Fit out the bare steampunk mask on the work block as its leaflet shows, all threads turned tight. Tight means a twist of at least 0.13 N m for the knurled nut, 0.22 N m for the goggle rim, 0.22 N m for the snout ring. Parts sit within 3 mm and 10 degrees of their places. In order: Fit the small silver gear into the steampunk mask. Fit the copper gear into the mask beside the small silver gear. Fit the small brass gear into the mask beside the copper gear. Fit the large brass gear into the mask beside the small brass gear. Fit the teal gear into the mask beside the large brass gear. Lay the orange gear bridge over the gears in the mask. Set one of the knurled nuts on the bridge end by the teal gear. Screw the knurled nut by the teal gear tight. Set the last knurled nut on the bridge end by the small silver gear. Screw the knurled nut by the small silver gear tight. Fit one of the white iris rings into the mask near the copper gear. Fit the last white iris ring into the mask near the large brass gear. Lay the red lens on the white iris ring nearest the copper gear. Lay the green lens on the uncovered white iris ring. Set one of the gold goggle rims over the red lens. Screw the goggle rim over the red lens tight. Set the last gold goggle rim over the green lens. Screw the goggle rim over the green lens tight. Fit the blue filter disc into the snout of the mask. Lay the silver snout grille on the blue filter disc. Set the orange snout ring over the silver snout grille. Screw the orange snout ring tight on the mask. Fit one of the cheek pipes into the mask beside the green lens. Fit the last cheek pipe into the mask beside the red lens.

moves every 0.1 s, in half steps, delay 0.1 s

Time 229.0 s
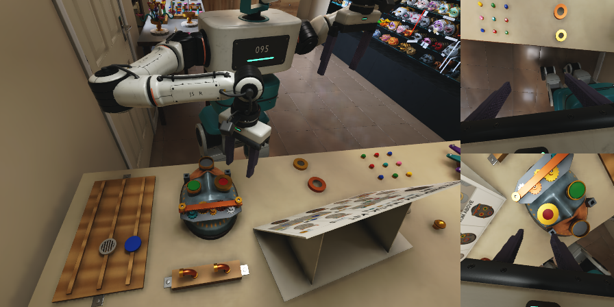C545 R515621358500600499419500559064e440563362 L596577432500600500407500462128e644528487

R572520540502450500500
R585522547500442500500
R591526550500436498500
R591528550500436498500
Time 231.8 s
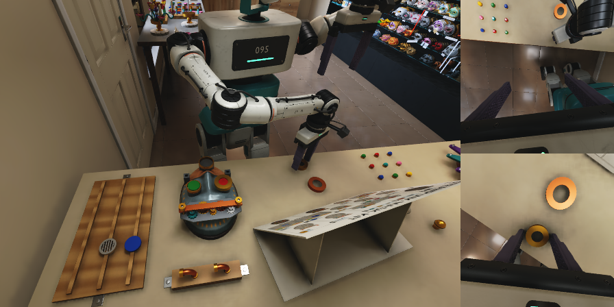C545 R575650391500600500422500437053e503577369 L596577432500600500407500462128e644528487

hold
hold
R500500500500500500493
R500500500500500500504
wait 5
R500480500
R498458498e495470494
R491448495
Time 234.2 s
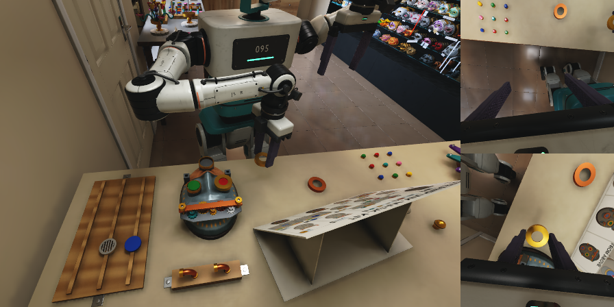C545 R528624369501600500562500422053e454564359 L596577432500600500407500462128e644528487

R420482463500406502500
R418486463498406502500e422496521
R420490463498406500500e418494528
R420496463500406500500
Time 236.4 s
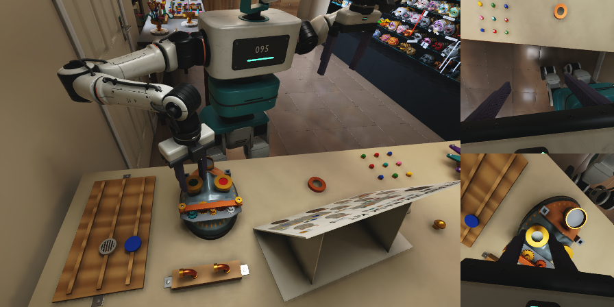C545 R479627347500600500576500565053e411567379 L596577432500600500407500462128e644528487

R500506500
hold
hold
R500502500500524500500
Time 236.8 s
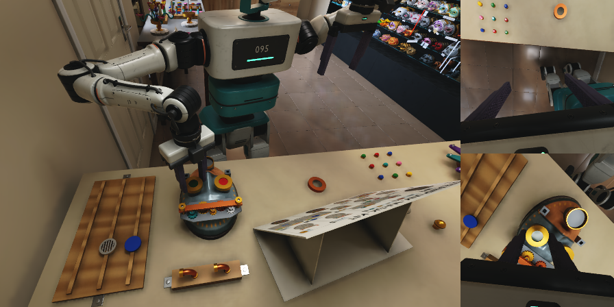C545 R479628347500600500576500565053e411567379 L596577432500600500407500462128e644528487

R500502500500552500500
R500502500500576500500
R500502500500594500500
R500502500500602500500
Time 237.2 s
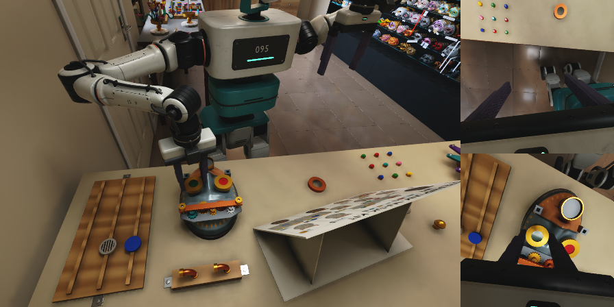C545 R479628347500600500597500525053e411568379 L596577432500600500407500462128e644528487

R500502500500604500500e498494500
R502502500500602500500
R502502500500602500500
R502502500500602500500 L500500500
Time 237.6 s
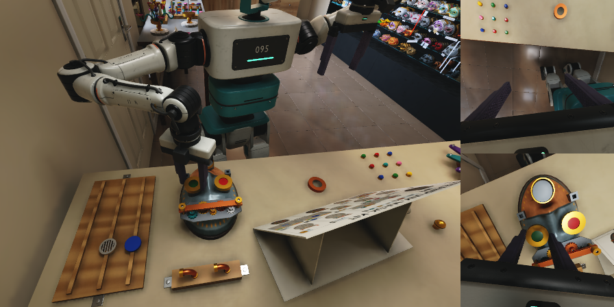C545 R479628347500600500586500449053e411567379 L596577432500600500407500462128e644528487

R502502500500602500500
R502502500500602500500
R502502500500602500500
R502500500500602498500e500494500
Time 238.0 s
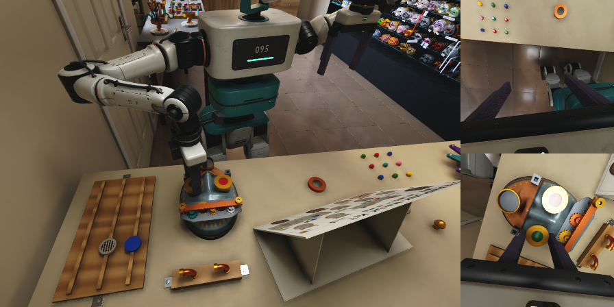C545 R479628347500600499525500403053e412568379 L596577432500600500407500462128e644528487

R502500500500602498500
R502500500500602500500
R502500500500602500500
R502500500500602500500
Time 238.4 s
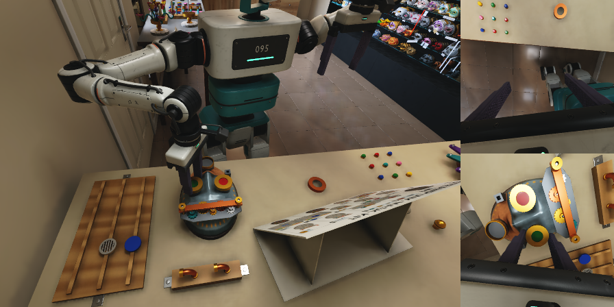C545 R479628347499600500449500414053e412568379 L596577432500600500407500462128e644528487

R502500500500602498500
R502500500500602498500e500496500
R502500500500602500500
R502500500500602500500
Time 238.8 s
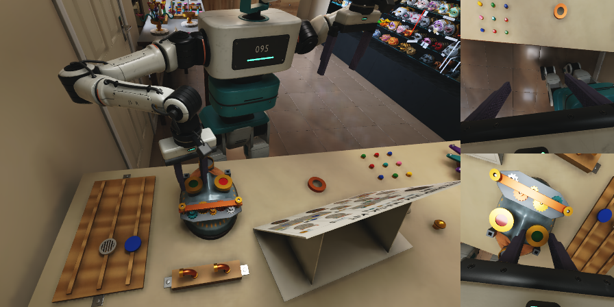C545 R479628347500600500403500475053e412567379 L596577432500600500407500462128e644528487

R502500500500602500500
R500500500500602500500
R500500500500602500500e498494500
R500500500500602500500
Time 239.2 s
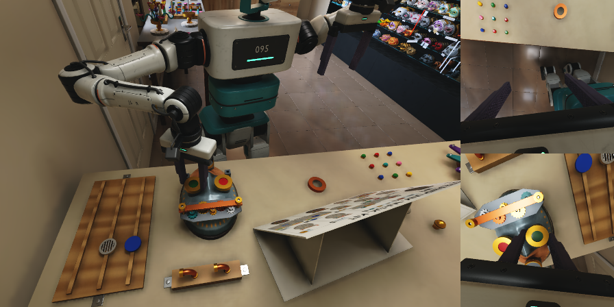C545 R479628347500600500414500551053e412567379 L596577432500600500407500462128e644528487

R500500500500602500500
R500500500500602500500
R500500500500598500510
R500500500500576500507
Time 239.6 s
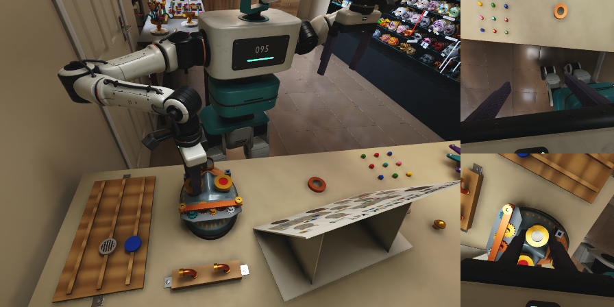C545 R479628347500600500475500597053e411568379 L596577432500600500407500462128e644528487

R500500500500550500500
R500500500500524500500
hold
R500500500500500500500
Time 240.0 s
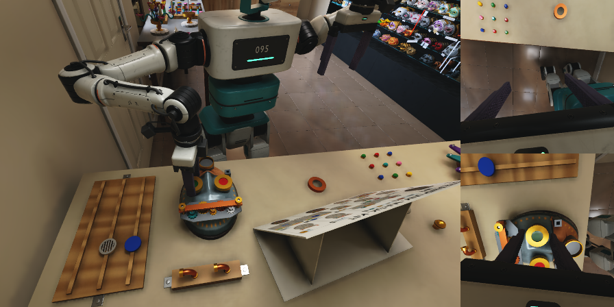C545 R479628347500600500507500600060e411568379 L596577432500600500407500462128e644528487

hold
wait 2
R500500500500476500500
R500500500500446500500e502492498
R500500500500422500500
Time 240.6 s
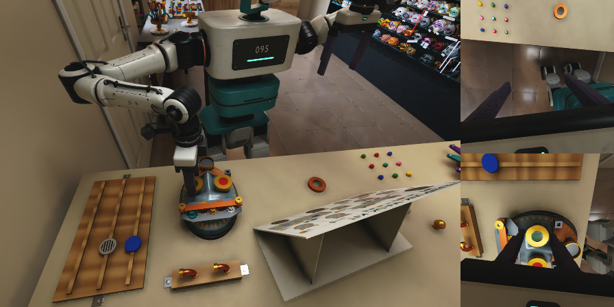C545 R479628347500600500487500599060e411567379 L596577432500600500407500462128e644528487

R500500500500404500500
R500500500500396500500
R500500500500394500500
R500500500500394500500
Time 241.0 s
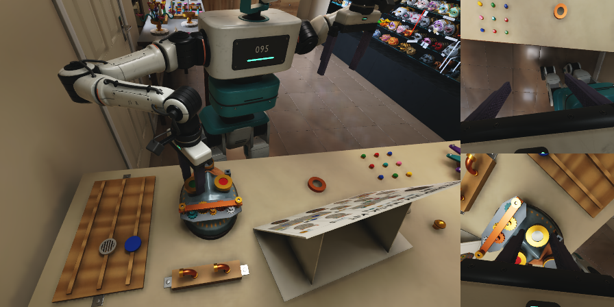C545 R479628347500600500422500562060e411568379 L596577432500600500407500462128e644528487

R500500500500394500500e498494500
R500500500500394500500
R500500500500394500500
R500500500500394500500
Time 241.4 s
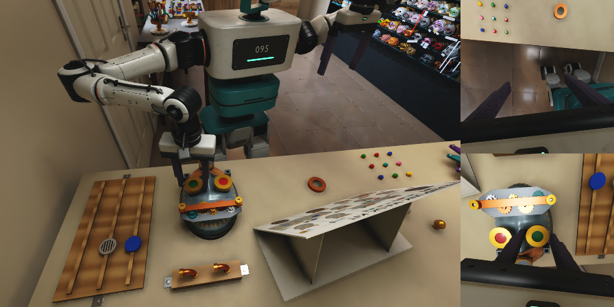C545 R479628347500600500401500485060e411567379 L596577432500600500407500462128e644528487

R500500500500394500500
R500500500500394500500
R500500500500394500500
R500500500500396500500e498494500
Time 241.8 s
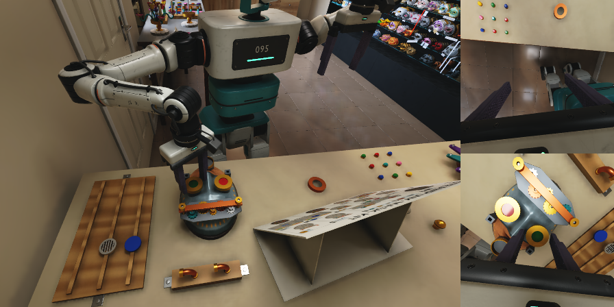C545 R479628347500600500443500418060e411568379 L596577432500600500407500462128e644528487

R500500500500396500500
R500500500500394500500
R500500500500394500500
R500500500500394500500
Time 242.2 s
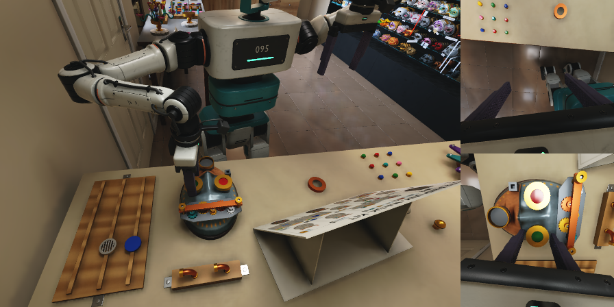C545 R479628347500600500520500402060e411568379 L596577432500600500407500462128e644528487

R500500500498394500500
R500500500498394500500e498492500
R500500500500394500500
R500500500500394500500
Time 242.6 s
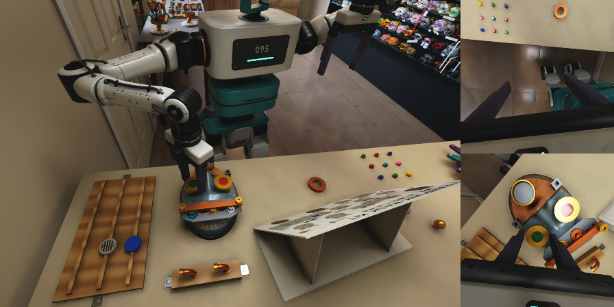C545 R479628347500600500585500448060e411567379 L596577432500600500407500462128e644528487

R500500500500394500500
R500500500500394500500
R500500500500394500500
R500500500500396500500
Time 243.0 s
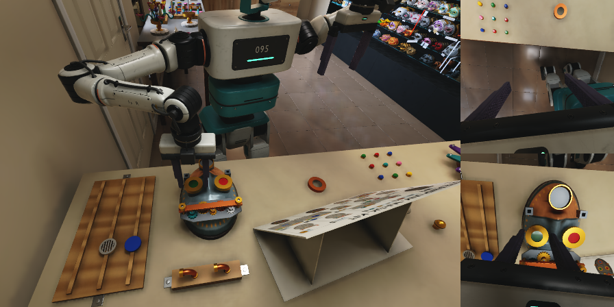C545 R479628347500600500596500527060e411568379 L596577432500600500407500462128e644528487

R500500500500400500488
R500500500500422500500e498492500
R500500500500450500500
R500500500500474500500
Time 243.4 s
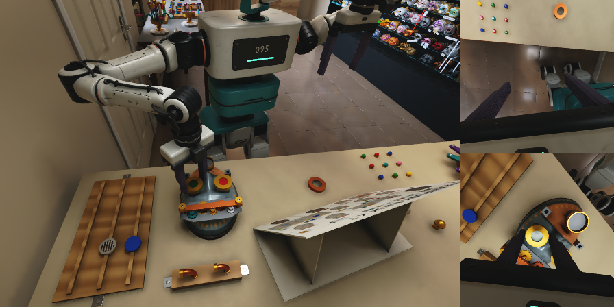C545 R479628347500600500565500576053e411567379 L596577432500600500407500462128e644528487

hold
hold
R500500500502502500493
R500500500502502500504
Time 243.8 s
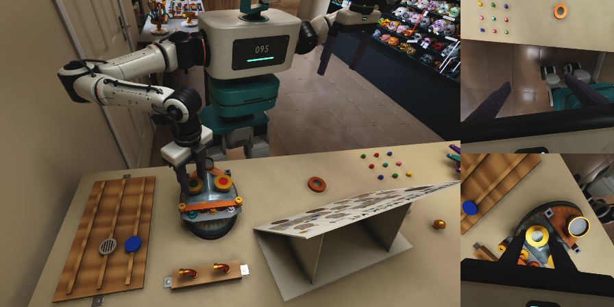C545 R479628347500600500562500578053e411567379 L596577432500600500407500462128e644528487

R500500500500500500500
hold
hold
R500500500500526500500
R500500500500554500500
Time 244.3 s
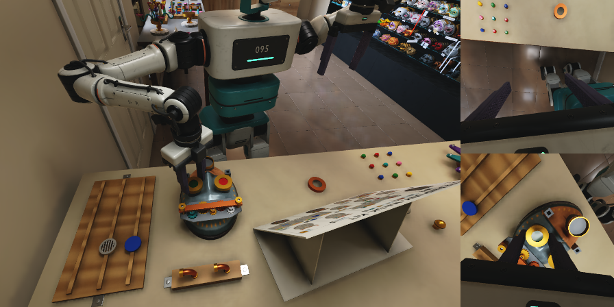C545 R479628347500600500568500573053e411567379 L596577432500600500407500462128e644528487

R500500500500578500500
R500500500500596500500
R500500500500604500500
R500500500500606500500
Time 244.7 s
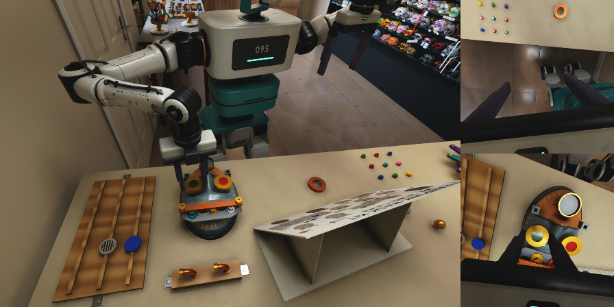C545 R479628347500600500599500513053e411568379 L596577432500600500407500462128e644528487

R502500500500606500500e498494500
R502500500500606500500
R502500500500606500500
R500500500500606500500
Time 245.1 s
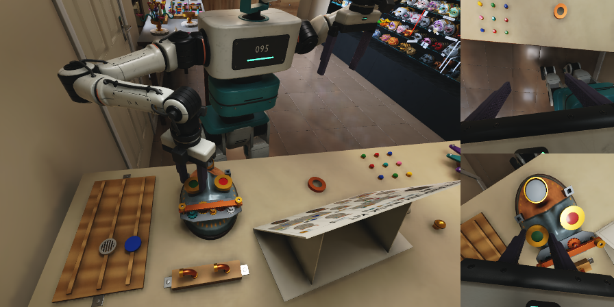C545 R479628347500600500577500436053e411567379 L595577432500600500407500462128e644528487

R500500500500606500500
R502500500500606500500
R502500500500606500500e502496498
R502500500500606500500
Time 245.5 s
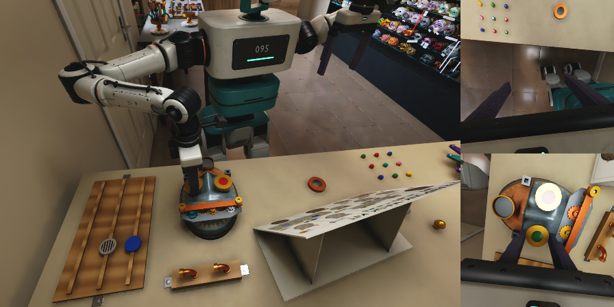C545 R479628347500600500507500400053e411568379 L595577432500600500407500462128e644528487

R502500500500606500500
R502500500500606500500
R502500500500606500500
R502500500500606500500e498496500
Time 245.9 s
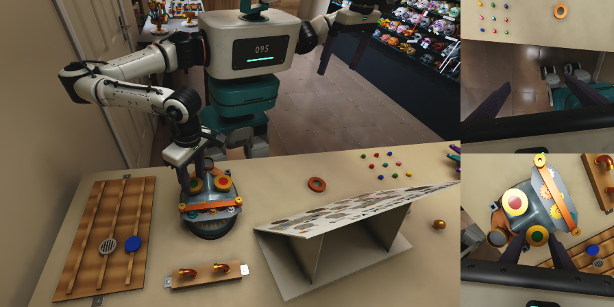C545 R479628347500600500432500427053e411568379 L596577432500600500407500462128e644528487

R502500500500606500500
R502500500500604500500
R500500500500604500500
R500500500500606500500
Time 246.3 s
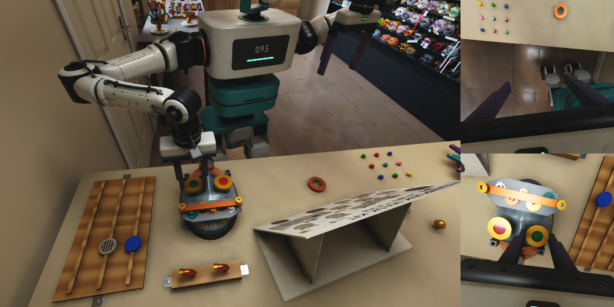C545 R479628347500600500400500499053e411568379 L596577432500600500407500462128e644528487

R500500500500606500500e498492500
R502500500500606500500
R500500500500606500500
R500500500500606500500
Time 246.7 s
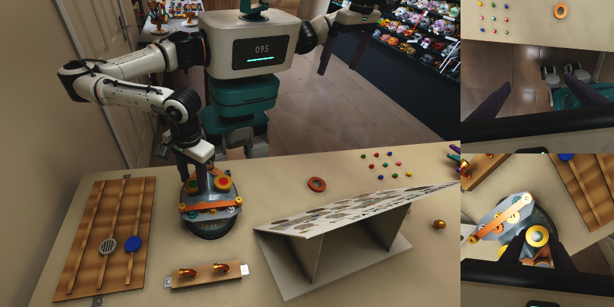C545 R479628347500600500431500572053e411567379 L596577432500600500407500462128e644528487

R500500500500606500500
R500500500500602500510
R500500500500578500507
R500500500500550500500
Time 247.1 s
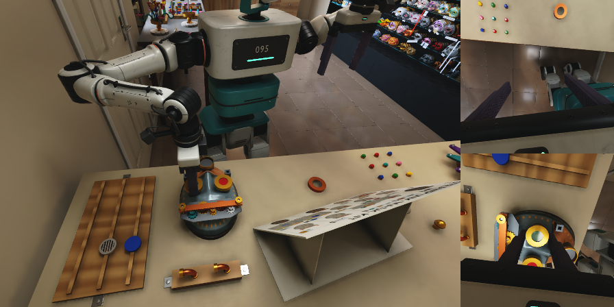C545 R479628347500600500496500600053e411568379 L596577432500600500407500462128e644528487

R500500500500526500500
hold
hold
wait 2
R500500500500474500500
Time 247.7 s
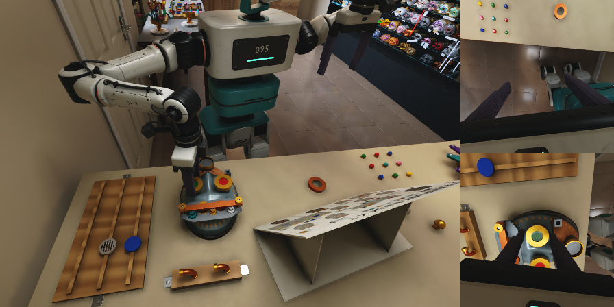C545 R479628347500600500507500600060e411568379 L596577432500600500407500462128e644528487

R500500500500446500500e502492498
R500500500500422500500
R500498500500404500500
R500500500500396500500
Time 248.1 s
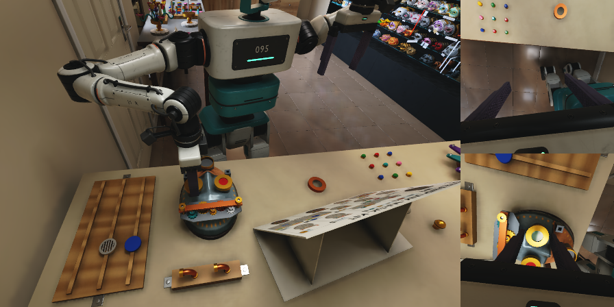C545 R479628347500600500462500592060e411567379 L596577432500600500407500462128e644528487

R500500500500394500500
R500500500500394500500
R500500500500394500500
R500500500500394500500e502494498
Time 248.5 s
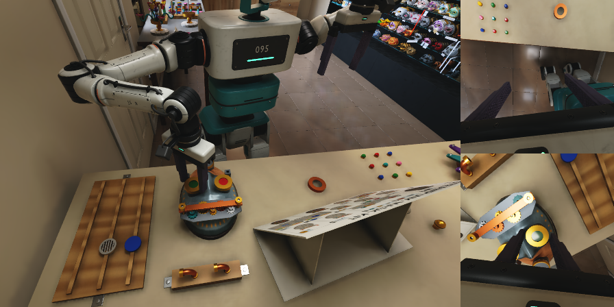C545 R479628347500600500406500535060e411568379 L596577432500600500407500462128e644528487

R500500500500394500500
R500500500500394500500
R500500500500394500500
R500500500500394500500
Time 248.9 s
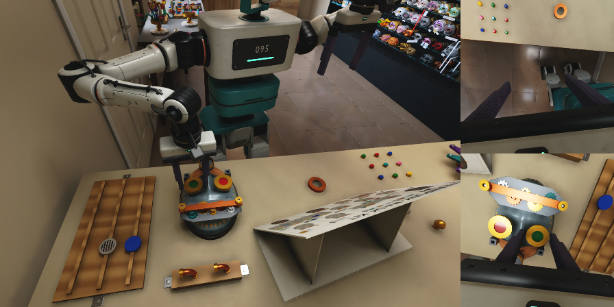C545 R479628347500600500410500456060e411568379 L596577432500600500407500462128e644528487

R500500500498394500500
R500500500498394500500e498492500
R500500500500394500500
R500500500500394500500
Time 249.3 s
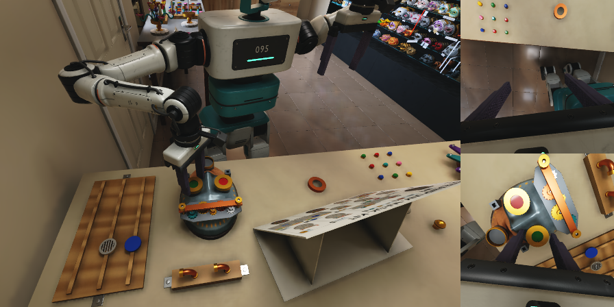C545 R479628347500600500471500404060e411567379 L596577432500600500407500462128e644528487

R500502500500396500500
R500500500500396500500
R500500500500394500500
R500500500500394500500
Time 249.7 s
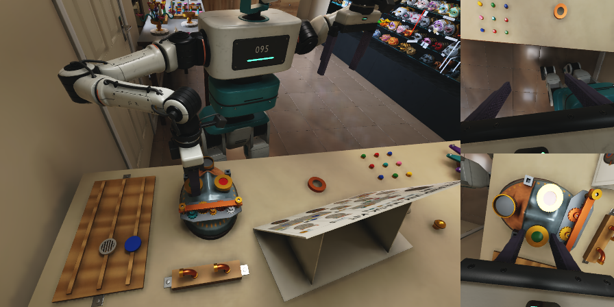C545 R479628347500600500549500413060e411568379 L596577432500600500407500462128e644528487

R500500500500394500500e498494500
R500500500500394500500
R500498500500394500500
R500500500500394500500
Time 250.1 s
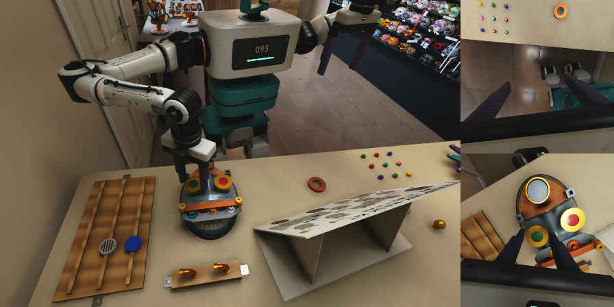C545 R479628347500600500597500476060e412567379 L596577432500600500407500462128e644528487

R500500498500394498500
R500500500500394498500
R500500500500398500488
R500500500500422500500e498494500
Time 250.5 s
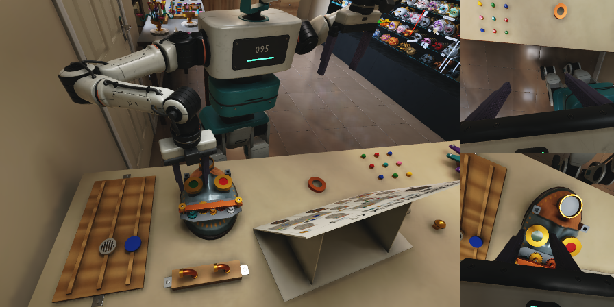C545 R479628347500600500584500554060e411568379 L596577432500600500407500462128e644528487

R500500500500450500500
R500500500500476500500
hold
R500500500500500500494
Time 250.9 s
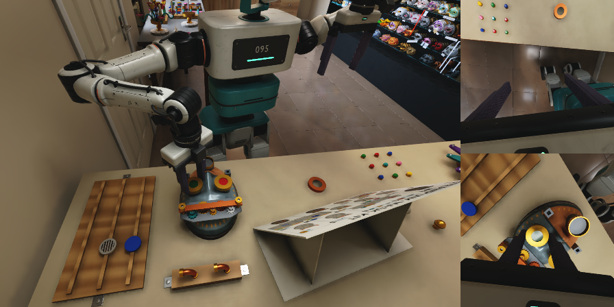C545 R479628347500600500562500578053e411567379 L596577432500600500407500462128e644528487

hold
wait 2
R500500500500524500500
R500500500500554500500
R500500500500578500500
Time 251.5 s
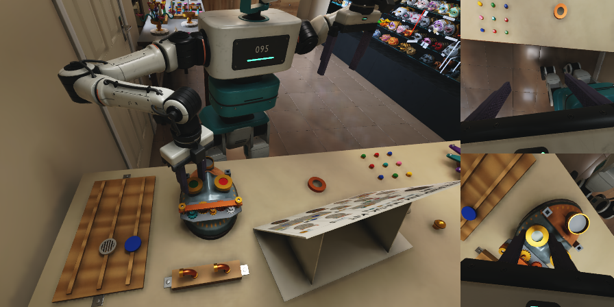C545 R479628347500600500576500565053e411568379 L596577432500600500407500462128e644528487

R500500500500596500500
R500500500500604500500
R500500500500606500500e500498500
R500500500500606500500
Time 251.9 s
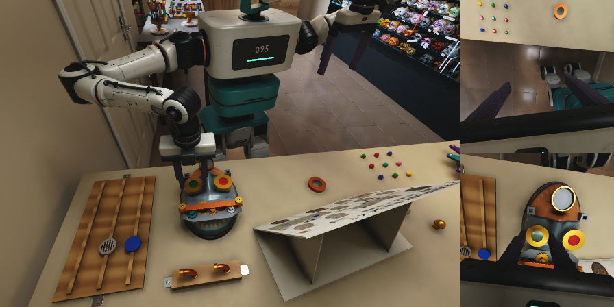C545 R479628347500600500600500493053e411568379 L596577432500600500407500462128e644528487

R500500500500606500500
R502500500500606500500
R502500500500606500500e502494498
R502500500500606500500
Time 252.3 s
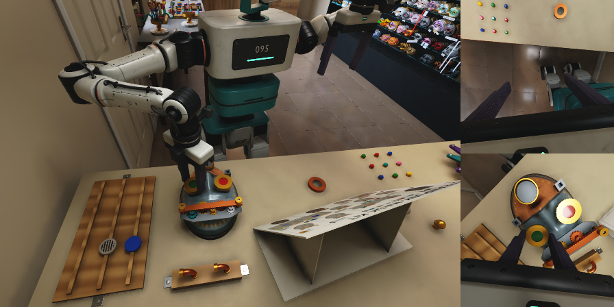C545 R479629347500600500563500423053e411568379 L595577432500600500407500462128e644528487

R502500500500602500500
R502500500500576500500
R502500500500548500500
R502500500500538500500
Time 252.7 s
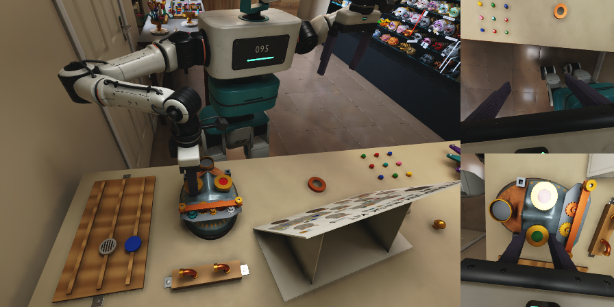C545 R479629347500600500509500400053e411568379 L596577432500600500407500462128e644528487

R502500500500536500500
R502500500500534500500
R502500500500540498500
R502500500500564498500
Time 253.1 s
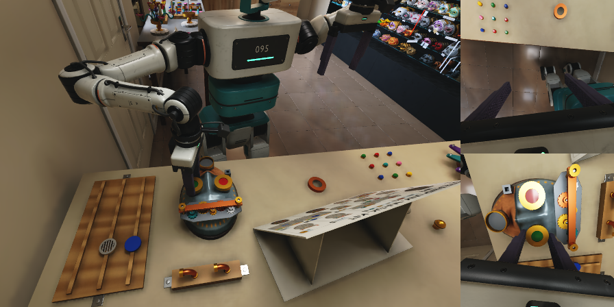C545 R479629347500600500480500402053e411568379 L596577432500600500407500462128e644528487

R502500500500590500500e498494500
R502500500500604500500
R502500500500602500500
R502500500500576500500
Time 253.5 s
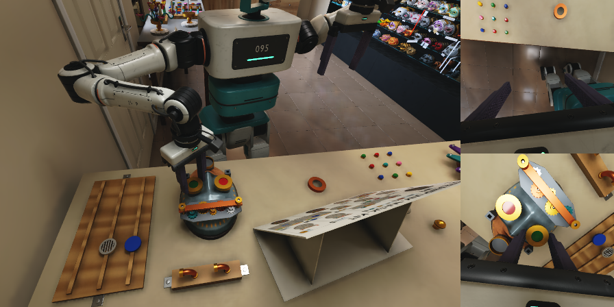C545 R479629347500600500419500441053e411568379 L595577432500600500407500462128e644528487

R502500500500548500500
R502500500500538500500
R502500500500536500500
R502500500500534500500
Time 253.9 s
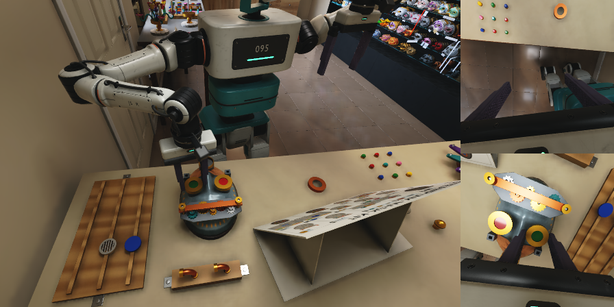C545 R479629347500600500404500471053e412568379 L596577432500600500407500462128e644528487

R502500500500538500500
R502500500500564500500e498496500
R500500500500592500500
R500500500500604500500
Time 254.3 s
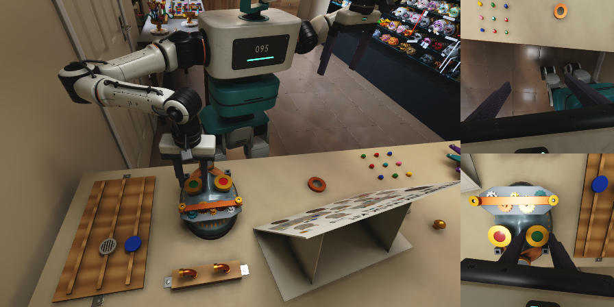C545 R479629347500600500402500519053e411568379 L596577432500600500407500462128e644528487

R500500500500602500500
R500500500500576500500
R500500500500548500500
R500500500500538500500e498492500
